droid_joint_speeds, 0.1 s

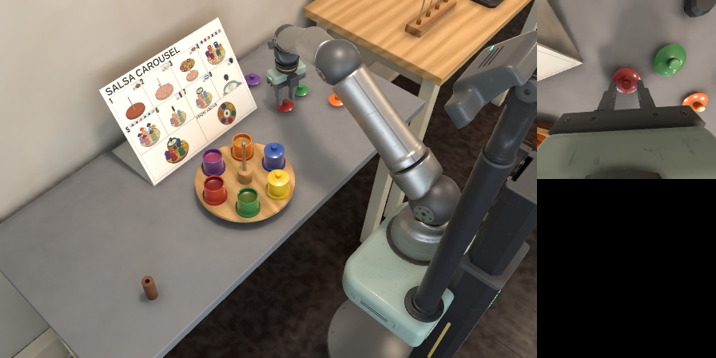R joints -5 48 -32 83 28 58 -19, 622 -155 40, 0 0 -100, -25 -97 0, 36. Torso joints 468. Base. Camera -180 816 1203, 42 -47 -78, -74 -67 0

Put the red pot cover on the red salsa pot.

[0.00, 0.04, 0.02, 0.00, 0.01, -0.04, 0.01, 0.68, 0.000, 0.000, 0.000, 0.00]
